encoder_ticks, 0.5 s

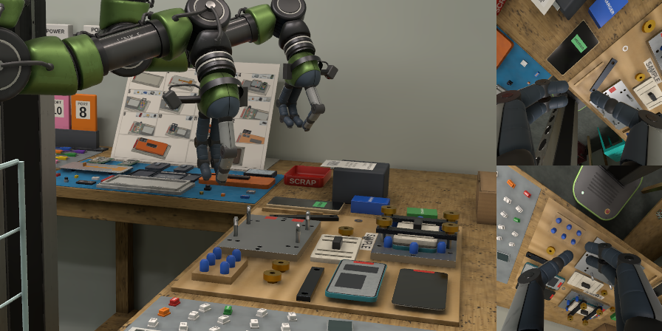R joints -48 -14 120 -42 -108 -92, 317 -66 158, 0 0 -100, -61 79 0, 17, tips 0 -18 145, 12 17 146, -12 17 146. L joints 36 -13 121 40 -99 107, 366 340 171, 0 0 -100, 68 -73 0, 28, tips 0 23 129, 12 -22 130, -12 -22 130. Torso joints 779. Base. Camera 669 -1224 411, -25 95 -20, 97 26 3
1507,1886,3411,1574,820,996,17,0,-18,145,12,17,146,-12,17,146,2456,1904,3420,2508,919,3265,28,0,23,129,12,-22,130,-12,-22,130,779,0,0,2048

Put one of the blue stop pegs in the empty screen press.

1506,1888,3422,1571,809,988,18,0,-18,146,12,17,146,-12,17,146,2458,1907,3430,2510,909,3272,29,0,23,129,12,-23,131,-12,-23,131,731,0,0,2048
